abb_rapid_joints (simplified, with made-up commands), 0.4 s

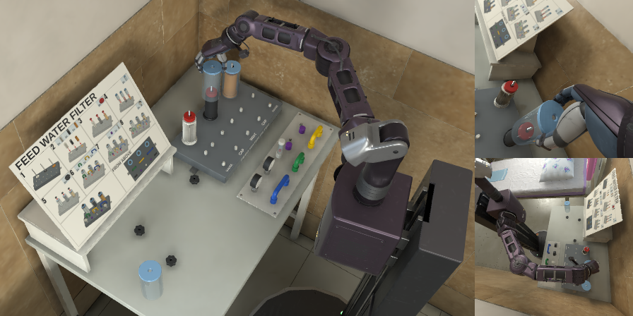R joints 106 65 -114 60 118 -52 -31, 569 -446 246, 1 0 -100, 95 31 0, 53, tips 14 5 105, 20 70 105, 6 70 105, -9 36 47, -18 35 43. Torso joints 680. Base. Camera 164 738 1475, 14 -58 -80, -94 -33 7
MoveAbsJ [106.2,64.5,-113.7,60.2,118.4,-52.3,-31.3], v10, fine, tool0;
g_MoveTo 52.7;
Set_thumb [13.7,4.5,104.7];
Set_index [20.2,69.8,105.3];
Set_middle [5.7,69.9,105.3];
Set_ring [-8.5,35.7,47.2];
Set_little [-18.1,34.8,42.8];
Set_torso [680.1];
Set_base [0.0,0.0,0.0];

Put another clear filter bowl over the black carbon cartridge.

MoveAbsJ [95.0,64.1,-112.6,59.3,122.8,-42.8,-36.5], v200, fine, tool0;
g_MoveTo 37.8;
Set_thumb [14.5,20.7,103.6];
Set_index [19.6,61.9,105.1];
Set_middle [5.5,61.8,104.0];
Set_ring [-8.7,35.9,47.2];
Set_little [-17.8,34.8,42.7];
Set_base [0.1,-0.3,0.0];
